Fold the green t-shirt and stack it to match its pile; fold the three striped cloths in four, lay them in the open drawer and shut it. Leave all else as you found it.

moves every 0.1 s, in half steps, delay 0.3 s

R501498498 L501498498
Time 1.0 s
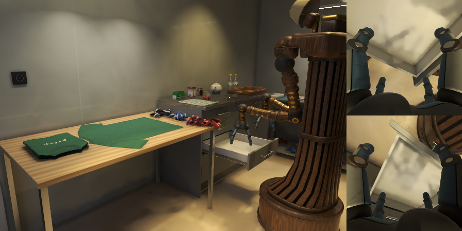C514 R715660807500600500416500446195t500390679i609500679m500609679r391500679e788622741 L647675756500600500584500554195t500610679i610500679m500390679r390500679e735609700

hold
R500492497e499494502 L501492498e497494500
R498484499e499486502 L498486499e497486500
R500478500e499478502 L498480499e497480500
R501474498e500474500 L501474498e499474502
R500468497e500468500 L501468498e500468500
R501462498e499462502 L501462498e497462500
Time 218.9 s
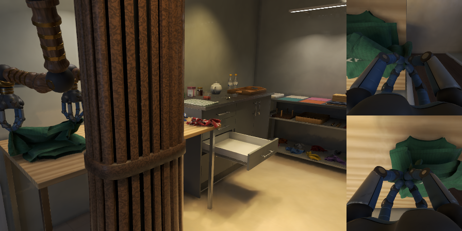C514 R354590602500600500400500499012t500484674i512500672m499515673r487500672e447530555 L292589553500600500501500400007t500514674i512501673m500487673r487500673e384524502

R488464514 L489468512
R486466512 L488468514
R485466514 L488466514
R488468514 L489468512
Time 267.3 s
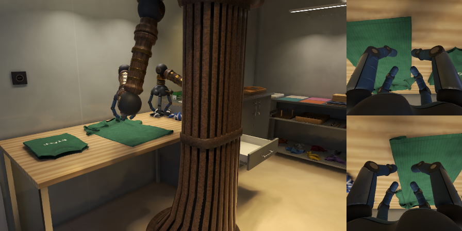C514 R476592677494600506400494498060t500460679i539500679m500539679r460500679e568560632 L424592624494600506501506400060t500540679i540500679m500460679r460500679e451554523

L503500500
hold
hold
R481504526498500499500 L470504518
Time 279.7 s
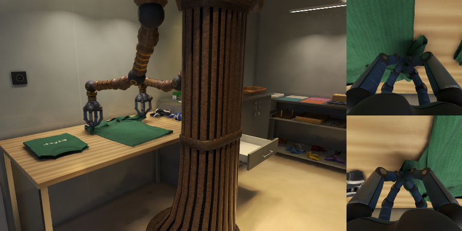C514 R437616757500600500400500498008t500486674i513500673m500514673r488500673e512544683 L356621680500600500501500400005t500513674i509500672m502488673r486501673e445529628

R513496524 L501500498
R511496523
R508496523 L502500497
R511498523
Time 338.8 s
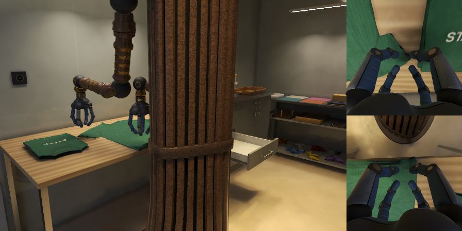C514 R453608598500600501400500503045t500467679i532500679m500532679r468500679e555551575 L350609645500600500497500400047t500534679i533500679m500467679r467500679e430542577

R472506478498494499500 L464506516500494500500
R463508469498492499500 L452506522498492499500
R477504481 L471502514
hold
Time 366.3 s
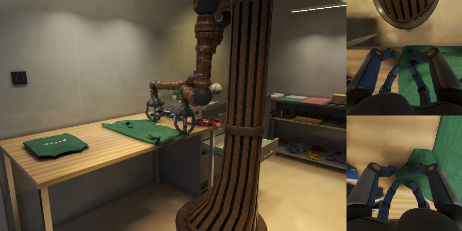C514 R461627763500600500400500499048t500466679i534500679m500534679r466500679e540540696 L521627669500600500501500400043t500532679i532500679m500468679r468500679e538550567

Ri501500500
L502504497r499499501
Lm500499500
Ri502500501m501501500 Lr498498501
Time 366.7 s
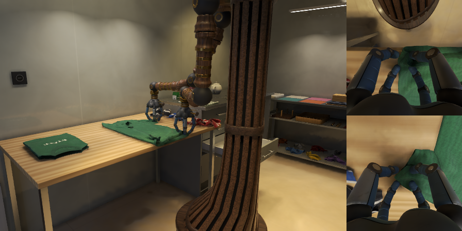C514 R460629762499600500400499499048t500466679i533500679m500534679r466500679e540540696 L521629669500600500502500400043t500532679i532500679m500469679r469501678e538550567

Li499500500
Ri502501501 L502506497
Rm500502501
Lm500499501
hold
Lr498498502
Ri503501502 Li500500499m500498501r497497502
Rt500502500i500500501m500499501r502500500 Lt500497500i497500500m500501501r500498502
R501504496t500503499i498500499m500497499r504500498 L501506496t500496499i495500498m500504499r503499499
R499504494t500508497i490500496m500489496r512500495 Lt500489495i485500494m500514494r513499494
R499504494t500504500i497500500m500496500r504500500 L500506493t500481490i472500485m500528485r527499486
R499502494t500503501 L499504492t500475485i465500477m500536477r535500478
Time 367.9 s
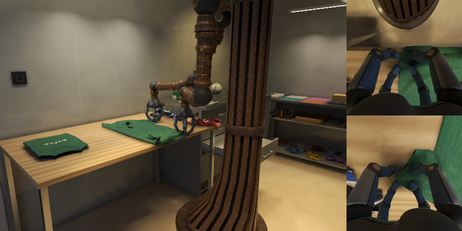C514 R461629763499600500400499499048t500466679i534500678m500534679r466500679e540540697 L521629669499600500502500400042t500531679i531500679m500469679r469501678e538550567

R499498494t500501502i501500503m500500503r499500503 Lt500478486i470500478m500531478r531500478
R500500493t500503501i499501502m500499502r503500501 L499498494t500482489i475500482m499526481r527499481
R499502492t500505500i498501501m500498501r504500500 L497498493i474500482
Rt500505500i495501501m501497501r505500500 L497500493m498526481
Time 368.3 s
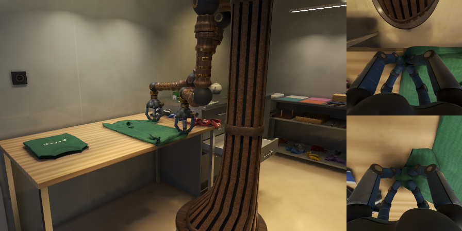C514 R460630762499600500400499499035t500472678i528499677m500527677r472500678e539540696 L520630669500600500501500400009t500516672i512500670m501487671r486501671e538551567

R499502494t500505500m501497501r505500500 Lt500482488i473500481m498527480r527499480
R499502494t500504500i496501501m501497501r505500500 L498500496t500481488i473500480m498528480
R499504494t500505500i495501501m501496501r506500500 Lt500481487
Rt500505500m501496501r506500500 Lm498528479r528499479
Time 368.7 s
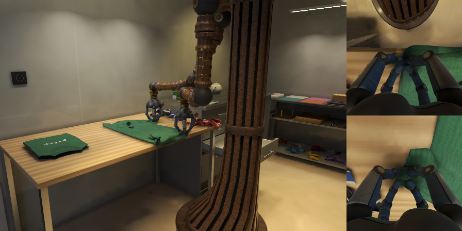C514 R459629761499600500400499499027t500477679i525499678m499524678r475500679e539540696 L520630668500600500501500400008t500515673i512500671m502487671r487501671e539551566

Ri495501500m501496500 Lt500480487i472500479
Rt500510495i486501493m501487493r515500492
Rt500521488i471501482m501472482r529500481
Rt500527481i463501472m501463472r538500471 Lt500480486m498529478r529499478
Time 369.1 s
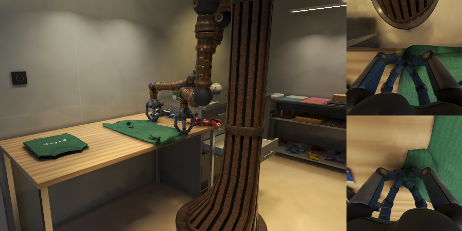C514 R459629761499600500400499499017t500482679i520499679m499519679r481500679e539540696 L519630668500600500501500400008t500515673i512500671m502487672r487501672e539551566

Rt500527481i462500471m500463472r538499470 Li471500478
Rt500528479i461500468m500462469r540499467
Ri461500468m500461469
hold
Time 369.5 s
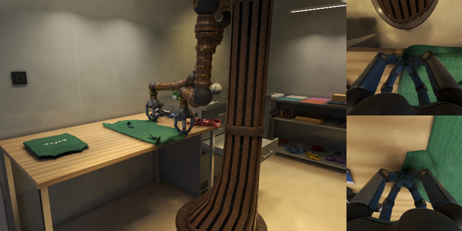C514 R459630761500600500400500499006t500488677i514500677m500513676r487501677e539540696 L519630668500600500501500400008t500515674i512500672m502487672r487501672e539551566

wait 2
R502492497 L501494496
R501484496 L501488496
R500480497 L500484497
R500478497 L500484497
R499480494 L501486496
R499480494 L501486496
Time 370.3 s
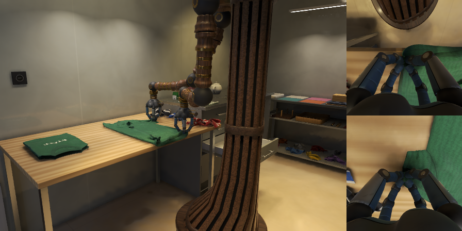C514 R459628761500600500400500499006t500488677i514500677m500513676r487501677e539540696 L519629668500600500501500400008t500515674i512500672m502487672r487501672e539551565

R500478497 L500484497
R500480497 L500486497
R500488497 L501492498
hold
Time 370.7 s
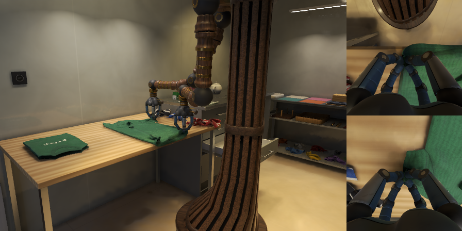C514 R458624760500600500400500499006t500488677i514500677m500513676r487501677e540541695 L519626667500600500501500400008t500515674i512500672m502487672r487501672e539551565

hold
hold
hold
hold
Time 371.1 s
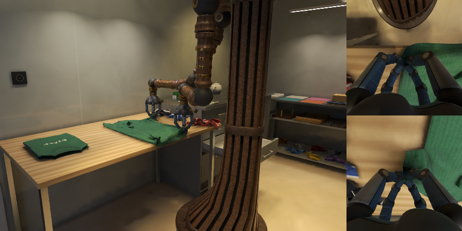C514 R458622760500600500400500499006t500488677i514500677m500513676r487501677e540541695 L519624667500600500501500400008t500515674i512500672m502487672r487501672e539551565

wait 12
R500484497501500498500 L501494496503500500500
R497470493504500498500 L499490494505500496500
R494466491507500497500 L499490494505500496500
R494468488505500496500 L497490493505500496500
R488468486505500496500 L495488494505500496500
R486470482505500496500 L495490494503500495500
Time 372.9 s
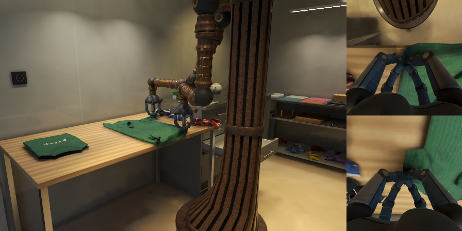C514 R458619760500600501400500499006t500488677i514500677m500513676r487501677e540541695 L519623667501600501501501400008t500515674i512500672m502487672r487501672e539551564

R484470481505500496500 L496492492503500495500
R482472477505500496500 L494492488505500496500
R479474475504500498500 L492492487505500496500
R478476472504500498500 L492492487505500496500
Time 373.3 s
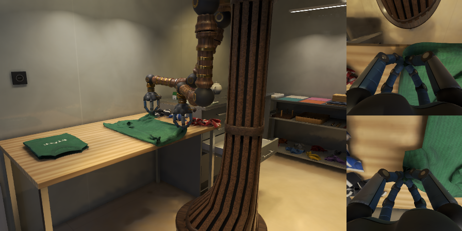C514 R455612757503600506400503499006t500488677i514500677m500513676r487501677e539541693 L518621666505600505502505400008t500515674i512500672m502487672r487501672e540551562

R476476471505500496500 L492494487505500496500
R473480469505500496500 L490496486503500495500
R470482469505500496500 L489494485503500495500
R470484466505500496500 L489494485505500496500
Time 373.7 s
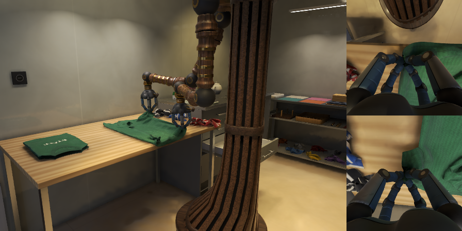C514 R451607752505599509400505499006t500488677i514500677m500513676r487501677e537540692 L516619664508599508502508400008t500515674i512500672m502487672r487501672e541551558

R469486464504500498500 L489496485505500496500
R469490464504500498500 L487498484503500495500
R467492464504500498500 L487498484505500496500
R465494463504500498500 L489500485505500496500
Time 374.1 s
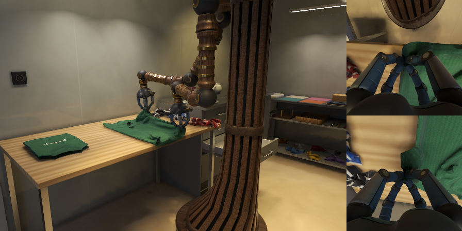C514 R445603747508599513400508499006t500488677i514500677m500513676r487501677e532538690 L514618662511599511502511401008t500515674i512500672m502487672r487501672e543551555

R466496461504500498500 L489500485505500496500
R468498462507500497500 L487500484505500496500m498530477
R469502464 L487502484503500495500
R468504465504500498500 L489502485503500495500e496500492
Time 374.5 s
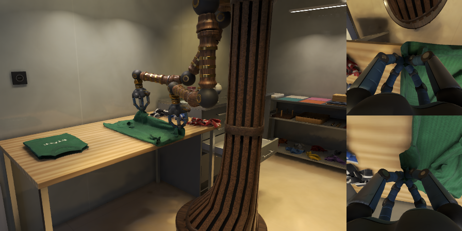C514 R437602738510598516401510499006t500488677i514500677m500513676r487501677e527536688 L511618658514598515503515401008t500515674i512500672m502487672r487501672e544551553

R468508465504500498500 L489504485505500496500
R470510466504500498500 L489504485505500496500
R472512468506500499500 L489504485503500495500
R473514469506498499500 L490506486503500495500
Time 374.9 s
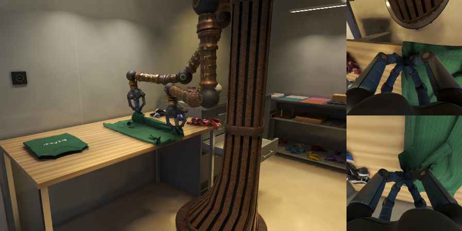C514 R429603730512597520401513500006t500488677i514500677m500513676r487501677e521533686 L508619655518597518503518402008t500515674i512500672m502487672r487501672e544550550

R476516471505500496500 L492506487505500496500
R477518474504500498500 L493506490505500496500
R480520476504500498500 L493506490505500496500
R483522478504500498500 L494508491505500496500
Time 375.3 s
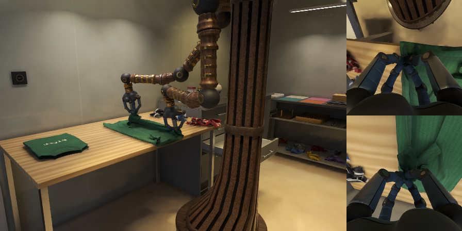C514 R422606723514596524401515500006t500488677i514500677m500513676r487501677e514529684 L505620652521595522504521402008t500515674i512500672m502487672r487501672e545550548

R485524480504500498500 L494508491505500496500
R487526484506500499500 L496508492503500495500
R489526487506500499500 L496508495503500495500
R491526489504498498500 L498508496505500496500
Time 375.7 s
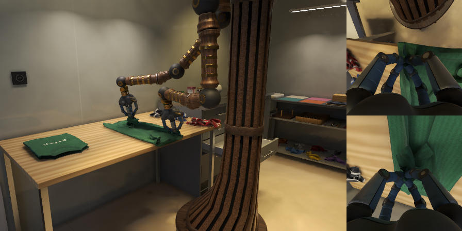C514 R418611718517595527402518501006t500488677i514500677m500513676r487501677e507523683 L503622650524594525505525403008t500515674i512500672m502487672r487501672e546550547

R493524493504498498500 L498508496505500496500
R498524496503500500500 L500508497505500496500
R502514497502500501500 L501506498
R504502498
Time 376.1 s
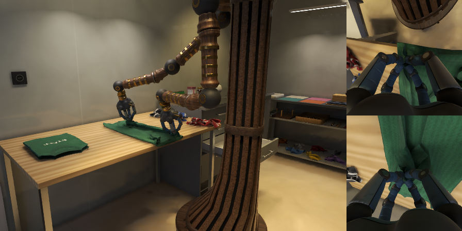C514 R415618715519593531402520502006t500488677i514500677m500513676r487501677e498515681 L502624649528592528505528404008t500515674i512500672m502487672r487501672e546550547

hold
hold
hold
hold
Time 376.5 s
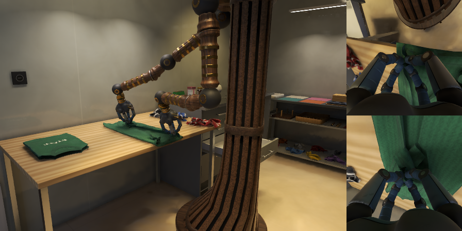C514 R414622714520592533402520502006t500488677i514500677m500513676r487501677e492508681 L502625649529591531506530405008t500515674i512500672m502487672r487501672e546550546

hold
L503500500
L504500501
hold
hold
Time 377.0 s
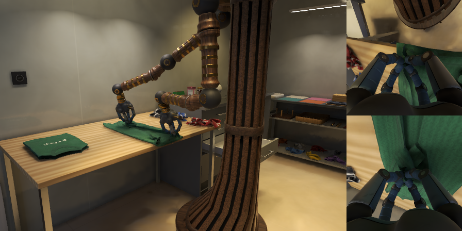C514 R414622715520593533402520502006t500488677i514500677m500513676r487501677e492508681 L502625649529591531506530405008t500515674i512500672m502487672r487501672e546550546

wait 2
R509498504
R514498508 L503500502
R517498510 L507500505
R515498510
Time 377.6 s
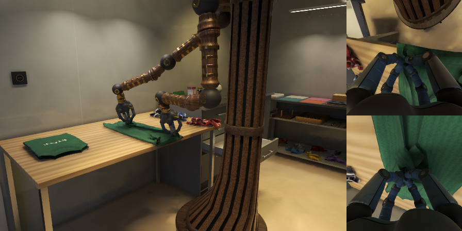C514 R414622715520593533402520502006t500488677i514500677m500513676r487501677e492508681 L502625649529591530506530405008t500515674i512500672m502487672r487501672e546550546

R515500510 L506500502
R514502508501500498500 L505500503
R513500509 L505500503
R512498511 L505500503
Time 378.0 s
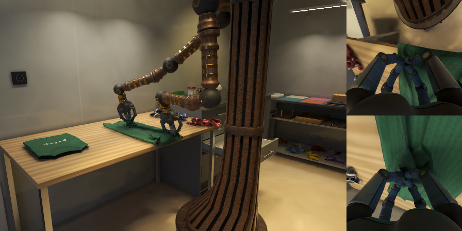C514 R416622716520593532402520502006t500488677i514500677m500513676r487501677e497513682 L503625650529591530506530405008t500515674i512500672m502487672r487501672e546550546

R515500510 L506500502
R514500508
R511500505 L504498501
hold
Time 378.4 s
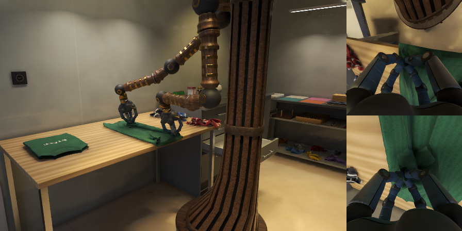C514 R418622719520592533402521502006t500488677i514500677m500513676r487501677e499515683 L503625650529591530506530405008t500515674i512500672m502487672r487501672e546550547

L500500500
hold
hold
hold
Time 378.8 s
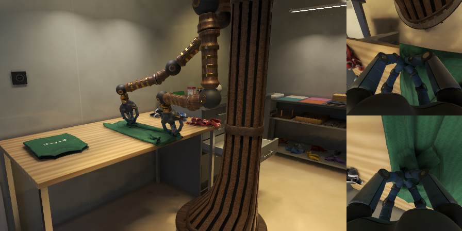C514 R420623720520592533402521502006t500488677i514500677m500513676r487501677e501517683 L504625651529591530506530405008t500515674i512500672m502487672r487501672e546550547

hold
R504496501
hold
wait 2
Rt500524482i465500472m500466473r536499471 Lt500482488i475500481m498526480r526499481
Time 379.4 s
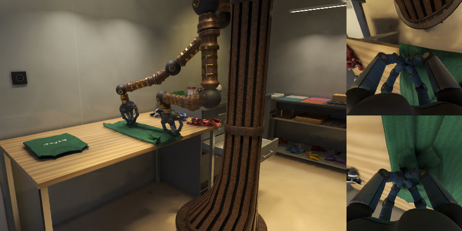C514 R420623720520592533402521502006t500488677i514500677m500513676r487501677e501518683 L504625651529591530506530405008t500515674i512500672m502487672r487501672e546550547

Rt500509492i483500487m500484488r517499487 Lt500495496i490500493m498511493r510499493
Rt500490500i506500499m500508500r493499499 Lt500509503i510500504m498491504r491499504
Rt500483502i515501502m500517503r484500502 Lt500515505i518500507m498483506r483499507
Rt500482503i517501503m501519504r482500503 Lt500515506i520499508m498481507r482499507
Rt500489502i514501503 Lt500509503i513500504m499487504
Rt500497501i505500501r495500501 Lt500502500i504500501m500496501r496500501
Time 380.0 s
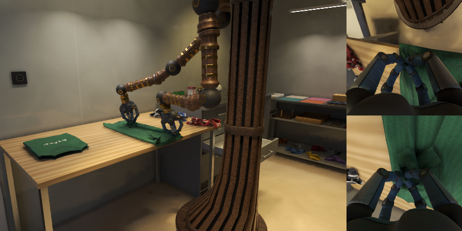C514 R420623721520592533402521502008t500485676i515499676m499513675r485500676e501518683 L504625651529591530506530405011t500517674i513500672m502486673r486501673e546550547

Rt500501500m500504501 Lt500499500
Rr502500500
hold
Rm500501501r501500500
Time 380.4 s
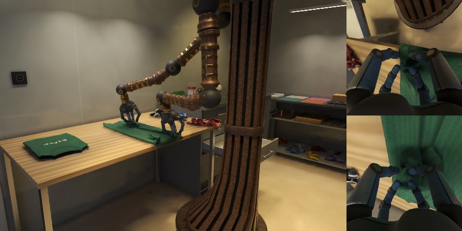C514 R420623721520592533402521502042t500469679i531500679m500531679r469500679e501518683 L504625651529591530506530405041t500530679i531500679m500469679r469500679e546550547

hold
Rm499500501
hold
R504494498m499500500 L503494500
R502482497 L501484498
R502474497m500499500 L500476497
R502474497 L500476497
R502474497 L500476497
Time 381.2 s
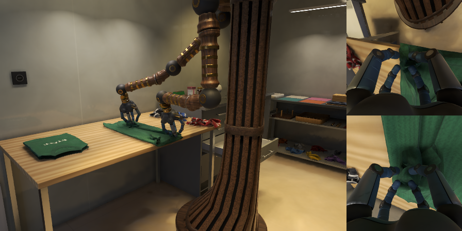C514 R420622720520592533402521502041t500470679i530500679m500531679r470500679e502518683 L504624651529591531506530405040t500529679i530500679m500470679r470500679e546550547

R501472496 L500476497
R501474496 L500474497
R501474496 L501474498
R513476495499500502500 L498476496499500502500
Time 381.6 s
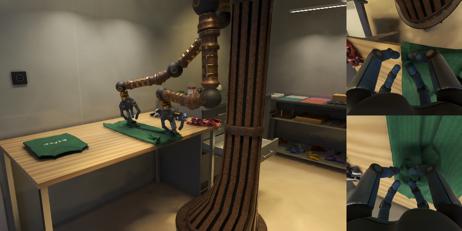C514 R419617720520592533402520502041t500470679i530500679m500530679r470500679e504521683 L504620650529591530506530405040t500529679i530500679m500470679r470500679e547550546

R539480493498500503500 L493480493497500505500
R562484492497500505500r499500500 L490482490495500507500t500501500
R573484490494500505500 L488482489494500508500
R579484489493500507500 L486482488493500510500
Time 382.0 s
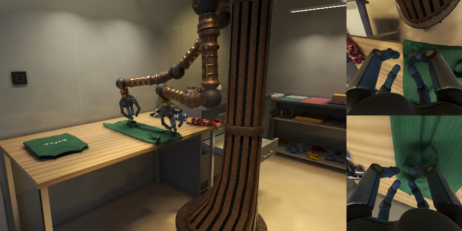C514 R421611719519593532402520501041t500470679i530500679m500530679r470500679e508524682 L502614650528591530506530405040t500529679i530500679m500470679r470500679e547550546

R581484489493500507500 L486480488493498510500
R580484488494500505500t500499500i501500500m500501499 L485480487493498510500t500501500i501500500m500499500r499500500
R579484489494500505500 L485480487493500510500
R579484489494500505500 L484480488493500510500
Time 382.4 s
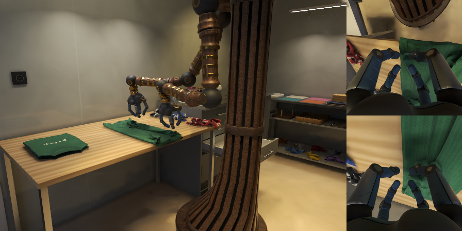C514 R437607716513595527401514500041t500470679i530500679m500530679r469500679e528537680 L499610647522594526504526403041t500530679i530500679m500470679r470500679e547550546

R579484489494500505500 L484480488493500510500
R580484488494500505500r499500500 L486480488495500511500
R580484488494500505500 L486480488495500511500
R579482489494502505500 L485482487493500510500
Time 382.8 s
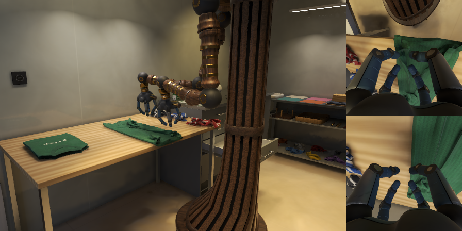C514 R454604714508597523400508499042t500469679i531500679m500531678r469500679e547546677 L495605644515597521503521402043t500531679i531500679m500469679r469500679e547550546

R577484488494502505500 L485482487493498510500
R577484488494500505500t500499500i501500500m500501500r499500500 L485480487493498510500t500501500i501500500m500499500r499500500
R580484488492498504500 L485480487493500510500
R580484488491500506500 L485480487493500510500
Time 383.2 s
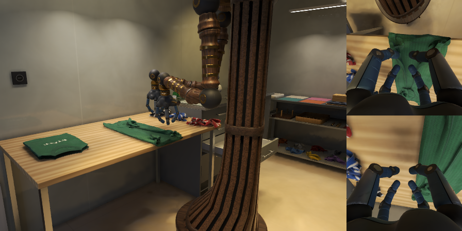C514 R468600711503598518400504499042t500469679i531500679m500531678r469500679e566550675 L492602641508598517502517402043t500531679i531500679m500469679r469500679e546550546

R577484488493500507500 L485480487493500510500
R577482488494500505500t500499500i501500500m500501500 L486480488495500511500i501500500m500499500r499500500
R577482488494500505500e578490487 L485480487495498511500
R571484489494500505500 L486482488494498508500
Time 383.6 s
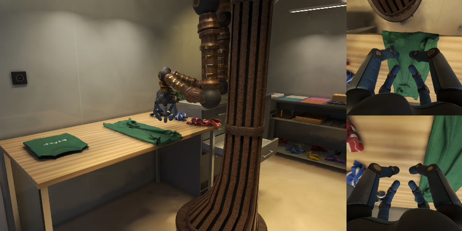C514 R485597709498599513400498499044t500468679i532500679m500532678r468500679e584551671 L488598638501599512501512401044t500532679i532500679m500468679r468500679e546550547

R543490491 L492490494497500505500
L497496498
hold
R500500500500500500500
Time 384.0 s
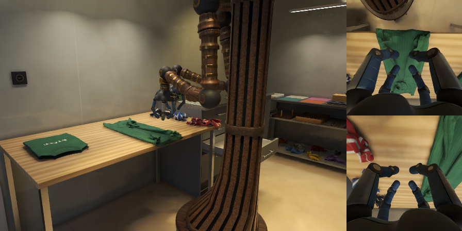C514 R503593706492599508400493498046t500467679i533500679m500532678r468500679e602549667 L484593636493599508502508400045t500532679i533500679m500467679r467500679e545550547

hold
hold
hold
hold
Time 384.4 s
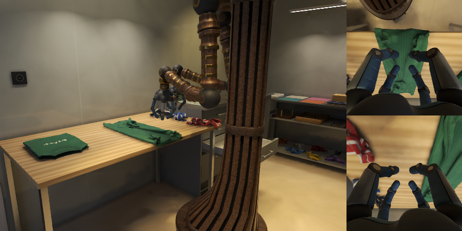C514 R503593706493599507400493498046t500467679i533500679m500532678r468500679e604548667 L483593636493599508501508400045t500532679i533500679m500467679r467500679e545550547

R500500497
R500502497
hold
hold
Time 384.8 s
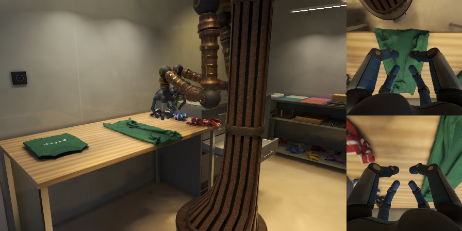C514 R504593706492599507400493498046t500467679i533500679m500532678r468500679e604548667 L483593635493599508501508400045t500532679i533500679m500467679r467500679e545550547

hold
B500503496
B500511485
B501522470
L500500493500500500500 B502533455
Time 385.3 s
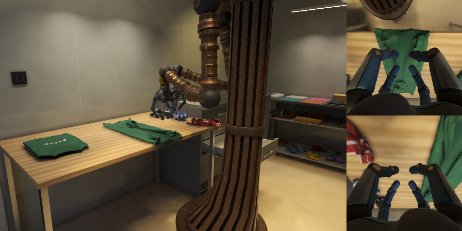C514 R503593706492599507400493498046t500467679i533500679m500532678r468500679e604548667 L483593635493599508501508400045t500532679i533500679m500467679r467500679e545550547

B503542444
B503548436
B503550433
L502498501 B503549433
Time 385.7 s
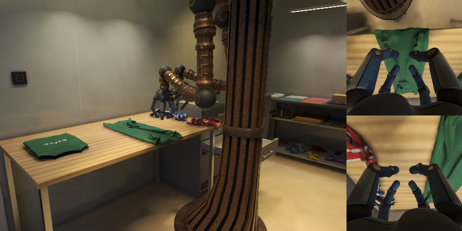C514 R509593705493599508401493507046t500467679i533500679m500532678r468500679e605548656 L483593636493599508493507401045t500532679i533500679m500467679r467500679e537550542

B504546437
B503540445
B502531457
B501520471
